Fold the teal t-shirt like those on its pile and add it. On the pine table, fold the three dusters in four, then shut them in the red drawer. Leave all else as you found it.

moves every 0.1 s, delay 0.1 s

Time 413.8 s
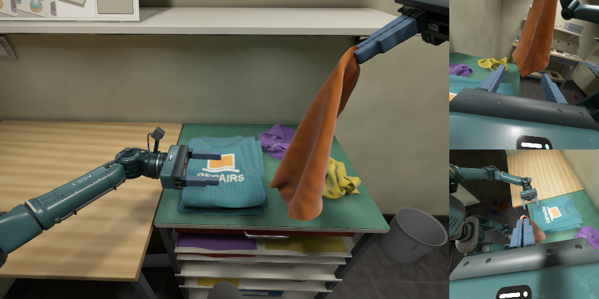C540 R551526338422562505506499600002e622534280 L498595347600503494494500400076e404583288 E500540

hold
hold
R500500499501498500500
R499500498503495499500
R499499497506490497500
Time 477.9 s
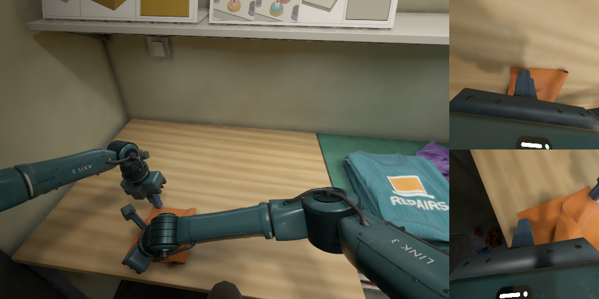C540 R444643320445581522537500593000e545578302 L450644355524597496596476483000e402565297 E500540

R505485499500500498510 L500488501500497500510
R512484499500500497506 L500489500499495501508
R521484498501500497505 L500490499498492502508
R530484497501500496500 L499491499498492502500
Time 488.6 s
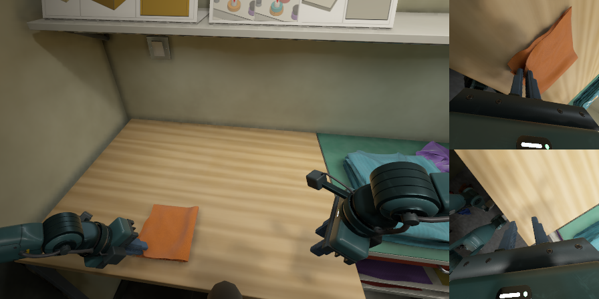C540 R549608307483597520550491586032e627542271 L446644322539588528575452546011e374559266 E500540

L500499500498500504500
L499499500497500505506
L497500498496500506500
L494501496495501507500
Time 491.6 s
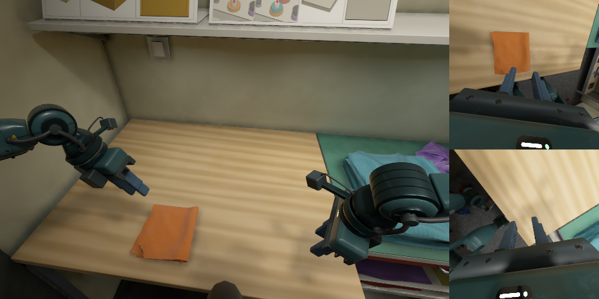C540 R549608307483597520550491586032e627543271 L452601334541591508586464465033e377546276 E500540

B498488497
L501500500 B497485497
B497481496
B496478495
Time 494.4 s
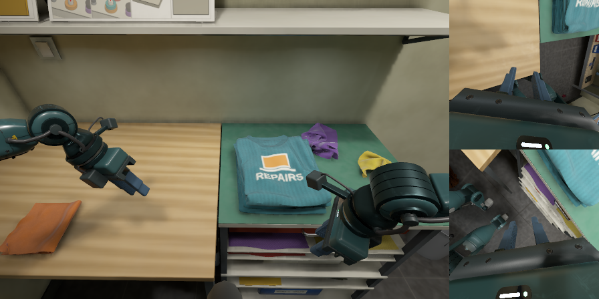C540 R549608307483597520550491586032e627543271 L452601334541591508586464465033e377546276 E500540

B502493499
B503489499
B505485498
B507482498
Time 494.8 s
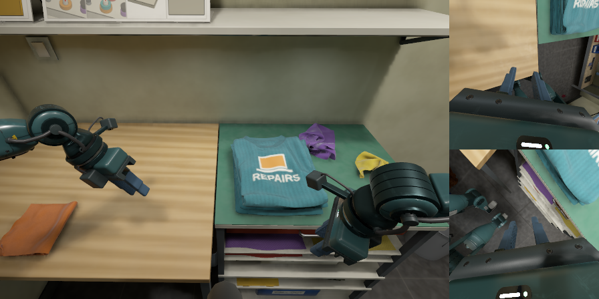C540 R549608307483597520550491586032e626543271 L452601334541591508586464465033e376546276 E500540

B508478498
B508475498
B509472497
B510469496
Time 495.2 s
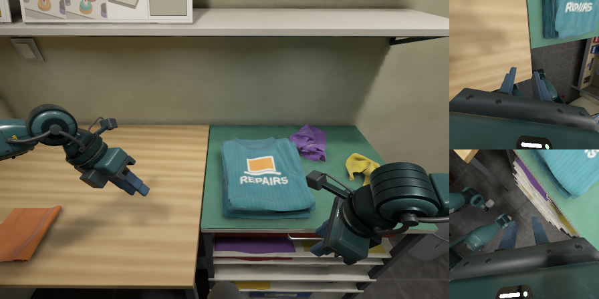C540 R549608307483597520550491586032e625543271 L452601334541591508586464465033e375546276 E500540

B511467496
B512466497
B513465497
B513463496
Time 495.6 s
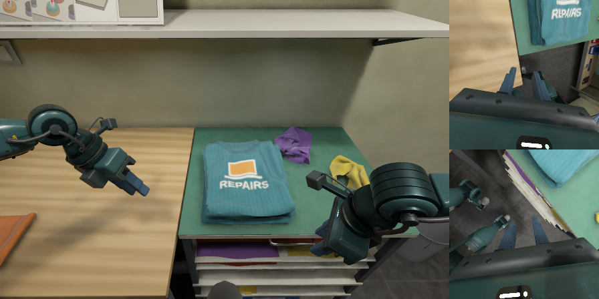C540 R549608307483597520550491586032e625543271 L452601334541591508586464465033e375546275 E500540

B513462496
B512463496
B512464496
B512464496
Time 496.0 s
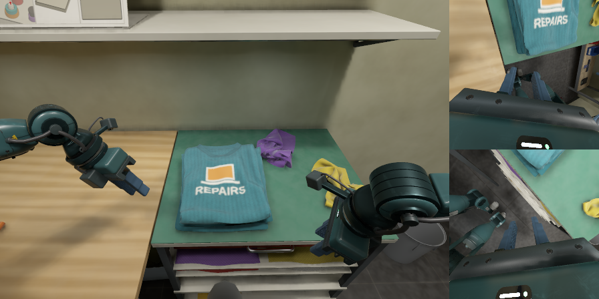C540 R549608307483597520550491586032e625543271 L452601334541591508586464465033e375546275 E500540

B512465496
B512466497
B511469497
B509472497
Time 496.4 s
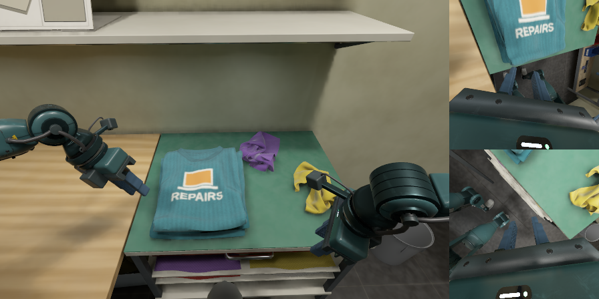C540 R548608307483597519550492586032e625543271 L452601334541591508586464465033e375546275 E500540

B508475497
B508477498
B507481498
B505485498
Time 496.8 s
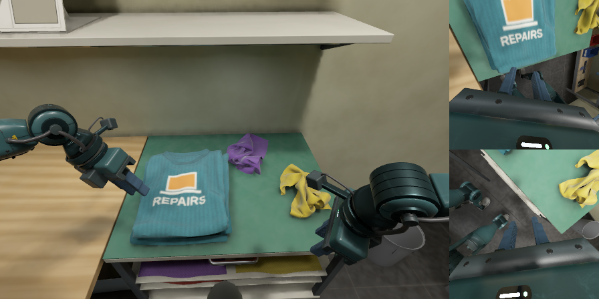C540 R549608307483597520550492586032e626543271 L452601334541591508586464465033e376546276 E500540

B504489499
B503492499
hold
hold
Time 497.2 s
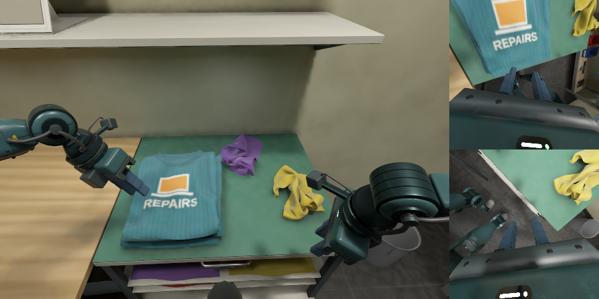C540 R549608307483597519550492586032e627543271 L452601334541591508586464465033e377546276 E500540

hold
hold
hold
hold
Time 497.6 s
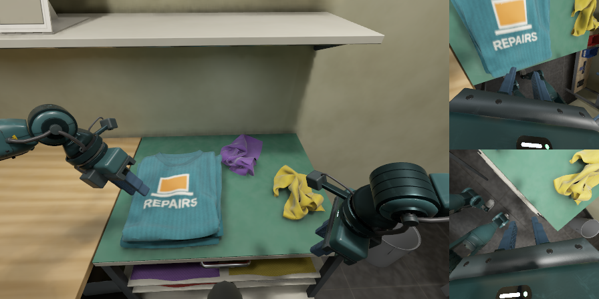C540 R549608307483597520550491586032e627543271 L452601334541591508586464465033e377546276 E500540

B501497500
B505490501
B509482502
B512475502
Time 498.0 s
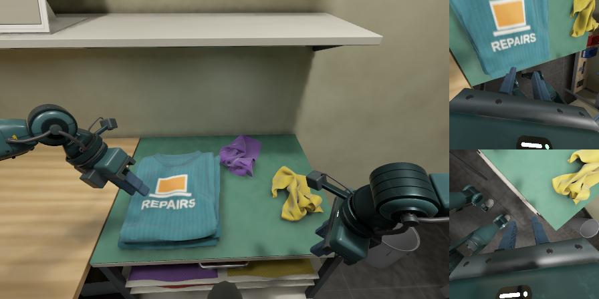C540 R549608307483597520550491586032e627543271 L452601334541591508586464465033e377546276 E500540

B514472502
B514471502
B512474502
B510479502
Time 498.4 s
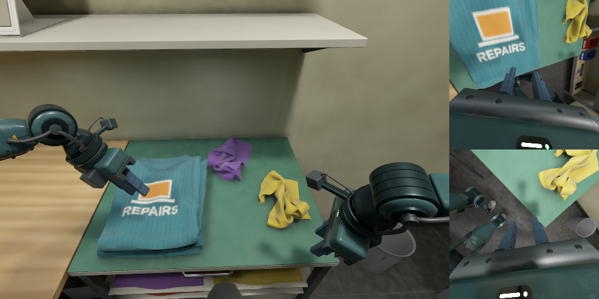C540 R549608307483597519550492586032e625543270 L452601334541591508586464465033e375546275 E500540

B507485501
hold
hold
hold
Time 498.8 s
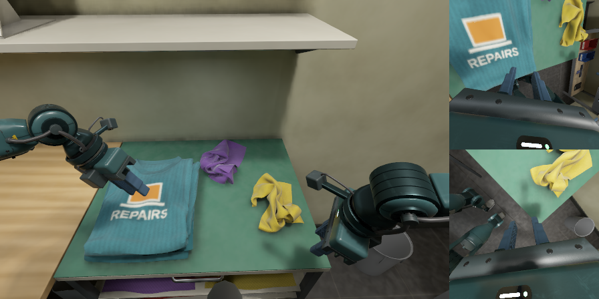C540 R548608307483597519550492586032e627543271 L452601334541591508586464465033e377546276 E500540

hold
hold
hold
hold
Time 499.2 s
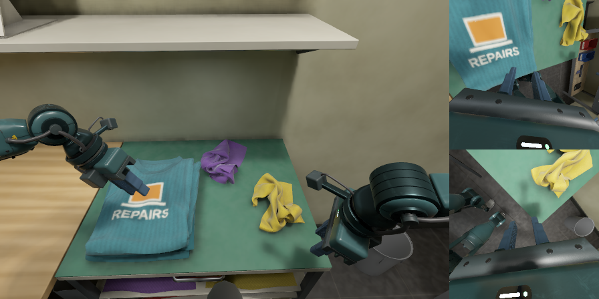C540 R549608307483597519550492586032e627543271 L452601334541591508586464465033e377546276 E500540

R501501507500501500503
R503502517500503500505
R506503531499505500500
R508504542499506501500
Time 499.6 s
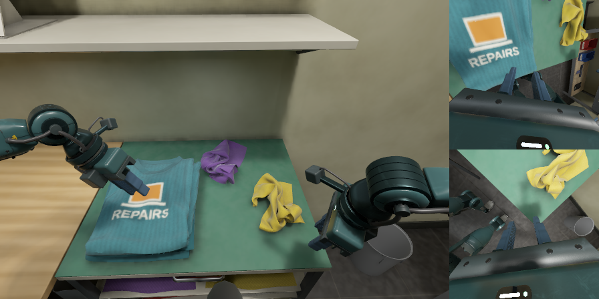C540 R550609312484597520553492584037e626543272 L452601334541591508586464465033e377546276 E500540

R508506546499507501500
R508507545499508500505
R507507542500508500500e487501518
R506507540500507501500e487501517
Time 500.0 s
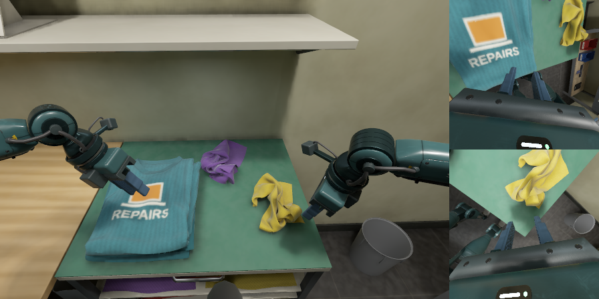C540 R553612332485597519562494578042e622544279 L452601334541591508586464465033e377546276 E500540

R506508537500507501500e487503516
R505509534500508500500e487502516
R504509531500507500500e487503515
R504509530500506501503
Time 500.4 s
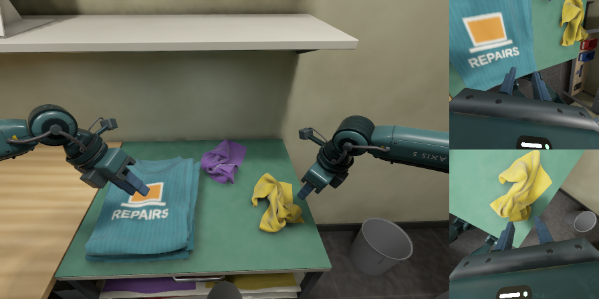C540 R556615348486597520571496570042e616544287 L452600334541591508586464465033e377545276 E500540

R503510528500506501500
R503512527500505500500
R503513526500505501500
R503514525500505501500
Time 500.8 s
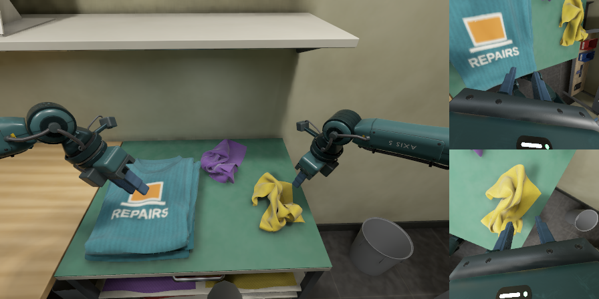C540 R557620361487597520576497564045e610547293 L452600334541591508586464465033e377546276 E500540

R502514524500506501500
R502515522500506500500
R502516520500505500500
R501517518500505501500
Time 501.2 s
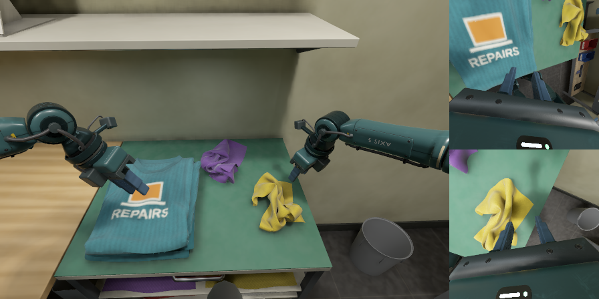C540 R559627371488597520582499557045e603551298 L452600334541591508586464465033e377546276 E500540

R501517517501505501500
R501517515501505500500
R500513510500504500500
R500508505
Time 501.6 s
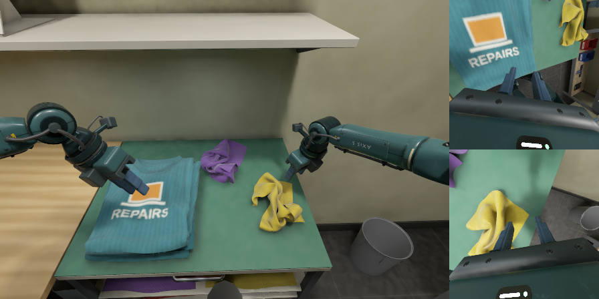C540 R559634378488597521586500551045e595556302 L452600334541591508586464465033e377546276 E500540

R500503502500501500500
hold
R500501500
hold
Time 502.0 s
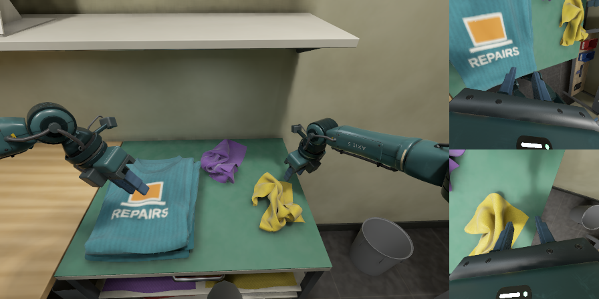C540 R559636379488597521587500550045e593558303 L452600334541591508586464465033e377546276 E500540

hold
R500503500499500500500
R501507500497500499495
R501513501494499498500
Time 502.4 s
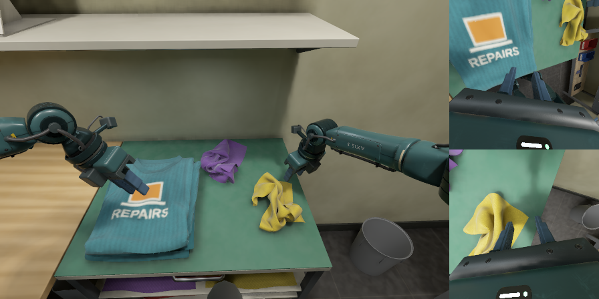C540 R559637379488597519587500550045e592558303 L452600334541591508586464465033e377546276 E500540

R500517501491499497500
R500516500492499497500
R500514499495499498500
R500511499498500499500
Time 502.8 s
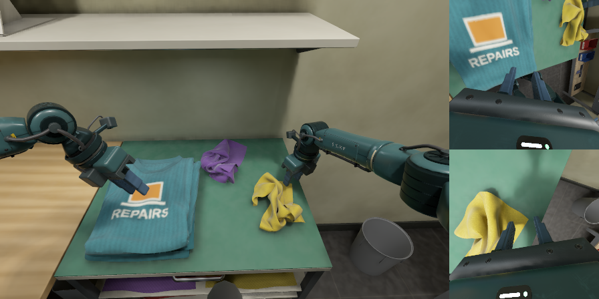C540 R560644379492599508586503551040e582562306 L452600334541591508586464465033e377546276 E500540

R500509500
R500506500
R500503500
R500501501
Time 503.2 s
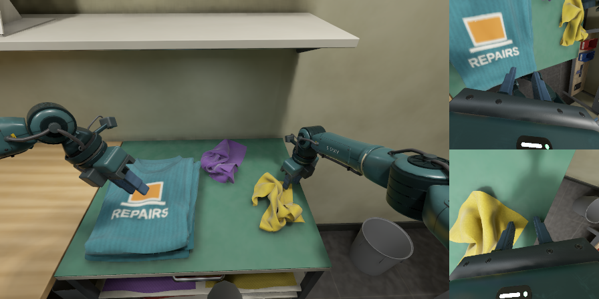C540 R560648378492599507586503551040e577565307 L452600334541591508586464465033e377546276 E500540

hold
R500501500500500500497
hold
hold
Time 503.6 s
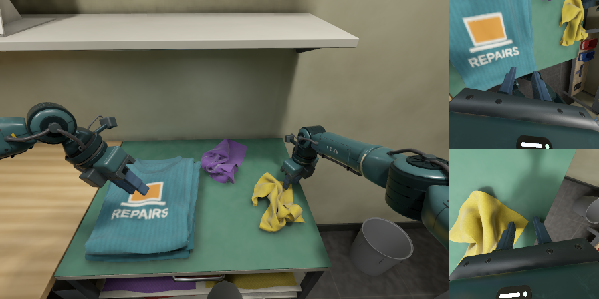C540 R560648378492599506586504551037e577565307 L452600334541591508586464465033e377546276 E500540

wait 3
R500502501
R500502501500500500494
hold
hold
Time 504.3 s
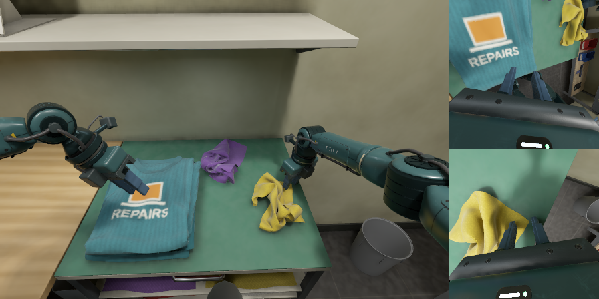C540 R559648379492599506586504551032e576565307 L452600334541591508586464465033e377546276 E500540

hold
R501502501500500499495
hold
R501502500501500499494
hold
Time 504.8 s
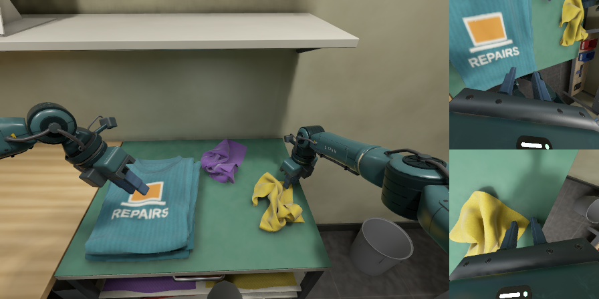C540 R559648379492600505586504551027e576565307 L452600334541591508586464465033e377546276 E500540

R502503500500500500496
R501503500
R501503500500501499495
R501503499
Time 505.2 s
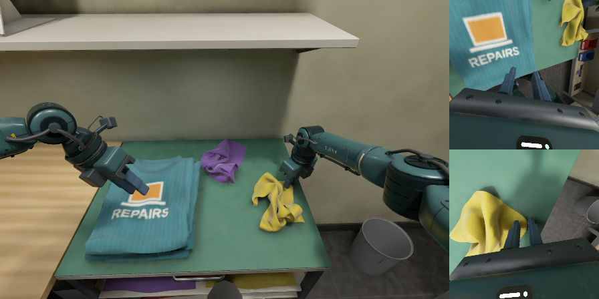C540 R559648378492599506586504551018e576565307 L452600334541591508586464465033e377546276 E500540

R502503500501500499496
R501503499
R501503499500500499497
R500503499
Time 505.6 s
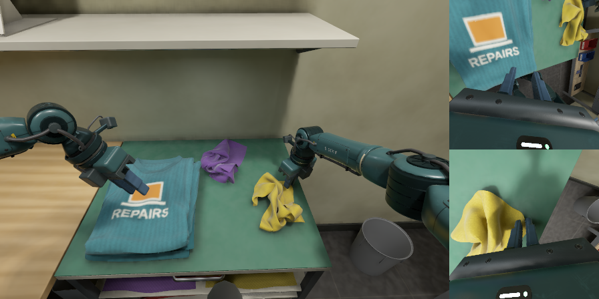C540 R558648378492599506586504551009e577565307 L452600334541591508586464465033e377546276 E500540

R500503499
R499503498
R499503498500500500500
R499503498500500500495
